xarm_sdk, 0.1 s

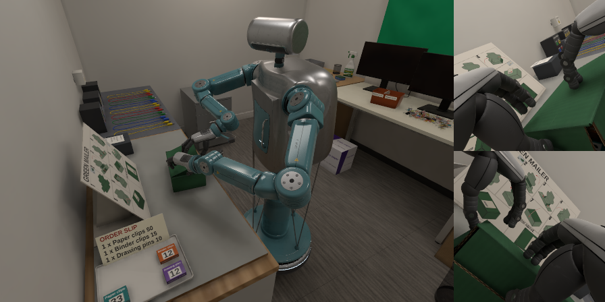R 456 41 913, 41 4 -91, 91 9 42, 50, tips 15 14 125, 21 80 126, 4 80 125. L 512 127 913, 17 -48 -86, -77 48 -42, 51, tips 15 -14 124, 22 -80 126, 4 -81 126. Base. Camera 486 932 1493, -17 -83 -54, -98 21 -1
right.set_servo_cartesian([455.7, 41.1, 913.1, 155.4, 0.0, 95.6])
right.set_gripper_position(446)
right.move_thumb(15.3, 14.2, 124.6)
right.move_index(20.8, 79.6, 125.7)
right.move_middle(4.2, 79.6, 125.1)
left.set_servo_cartesian([511.6, 126.9, 913.2, -154.2, -17.0, -129.8])
left.set_gripper_position(455)
left.move_thumb(15.3, -13.9, 123.9)
left.move_index(21.6, -80.2, 126.0)
left.move_middle(3.9, -80.6, 125.6)
base.move(0.0, 0.0, 0.0)

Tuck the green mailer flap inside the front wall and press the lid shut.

right.set_servo_cartesian([457.3, 41.2, 911.9, 155.2, 0.0, 95.5])
right.set_gripper_position(411)
right.move_thumb(15.2, 18.1, 124.6)
right.move_middle(4.2, 79.8, 125.7)
left.set_servo_cartesian([512.4, 126.8, 906.3, -154.0, -16.8, -129.9])
left.set_gripper_position(513)
left.move_thumb(11.6, -7.7, 124.6)
left.move_index(21.9, -80.4, 126.2)
left.move_middle(3.9, -80.7, 125.6)
base.move(-0.1, 0.2, 0.0)
